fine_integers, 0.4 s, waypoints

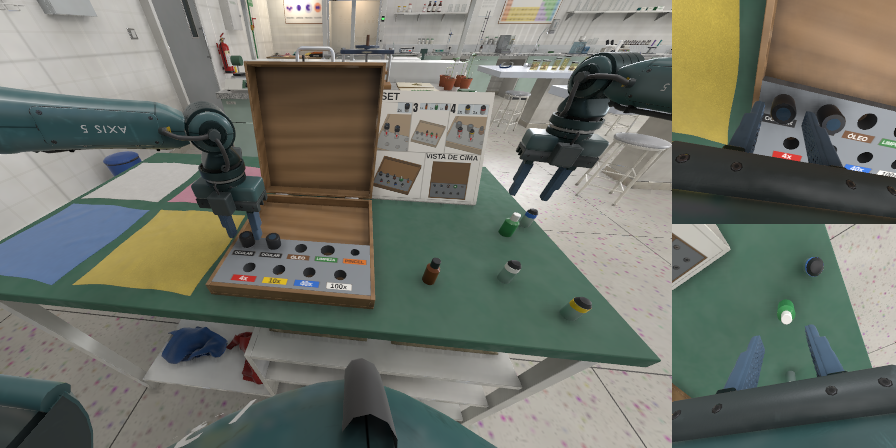R 568 -368 924, 0 -1 -100, -28 -96 1, 48. L 439 231 870, 0 1 -100, 0 -100 -1, 44. Base. Head 6 40. Camera 114 8 1182, 76 8 -64, 10 -100 0
56817,-36780,92409,31021,-4432,28,4783,43861,23074,86966,-31290,12,-40,4382,0,0,0,983,6997

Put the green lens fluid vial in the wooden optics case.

56813,-36781,92412,31021,-4431,30,4783,44184,24077,91375,-31296,-282,-53,4382,-2,-20,-1,990,6996
